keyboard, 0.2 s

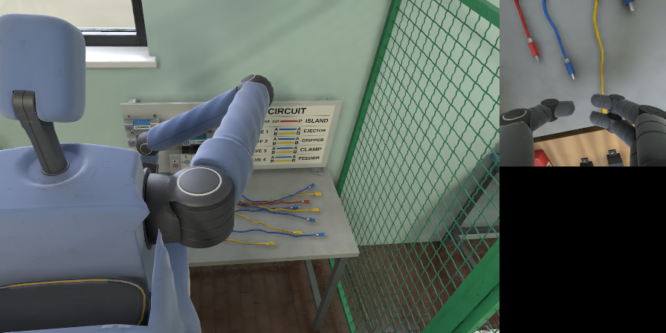R -353 1214 1031, -11 99 6, -24 4 -97, 23, tips 0 -24 158, 15 22 160, -15 22 160. Base. Camera 1289, 3 68 74, 100 -5 0

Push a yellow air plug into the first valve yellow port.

> a23 f11 s23 k1 q8 j1
